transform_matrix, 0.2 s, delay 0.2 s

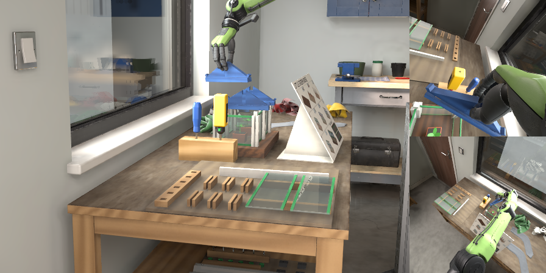R 141 -788 309, -3 8 -100, 88 -47 -7, 10, tips 15 34 124, 24 58 125, 7 59 126, -10 38 62. Base. Camera 2125 -432 451, -96 -21 -19, -21 98 0
matrix: 0.473 0.880 -0.033 0.141 0.879 -0.469 0.085 -0.788 0.059 -0.069 -0.996 0.309; gripper: 0.010; thumb: 0.015 0.034 0.124; index: 0.024 0.058 0.125; middle: 0.007 0.059 0.126; ring: -0.010 0.038 0.062
base: 0.000 0.000 0.000

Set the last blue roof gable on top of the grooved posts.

matrix: 0.357 0.933 -0.030 0.153 0.933 -0.355 0.061 -0.774 0.046 -0.050 -0.998 0.301; gripper: 0.000; thumb: 0.016 0.044 0.121; index: 0.023 0.053 0.123; middle: 0.006 0.054 0.124; ring: -0.010 0.038 0.061
